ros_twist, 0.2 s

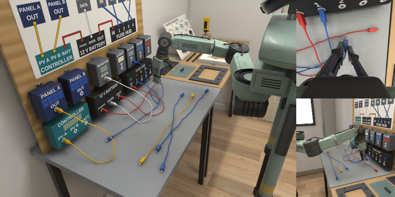R 742 -246 75, 23 -3 -97, -14 -99 0, 12. Base. Camera 174 795 648, 45 -73 -51, -87 -49 -6

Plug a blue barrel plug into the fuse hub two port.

twist: {linear: {x: 0.186, y: -0.022, z: -0.022}, angular: {x: 0.00, y: -0.02, z: 0.44}}
gripper: {position: 0.000}
cmd_vel: {linear: {x: 0.000, y: 0.000}, angular: {z: 0.00}}
